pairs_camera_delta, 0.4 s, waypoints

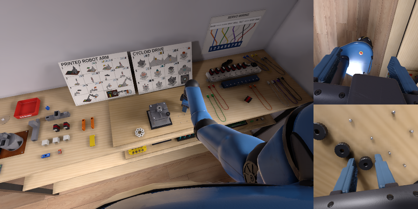R 192 23 1025, 0 55 84, -43 75 -50, 36. L -548 525 548, -1 55 84, -18 -82 54, 94. Base. Head -15 57. Camera 1758, 0 -55 -84

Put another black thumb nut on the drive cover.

R: position x=+0 y=+0 z=-1 rotation rx=+0.0 ry=+0.1 rz=-0.1 grip=-36 | L: position x=+0 y=+0 z=+0 | base forward=+0 left=+0 turn_left=+0.0
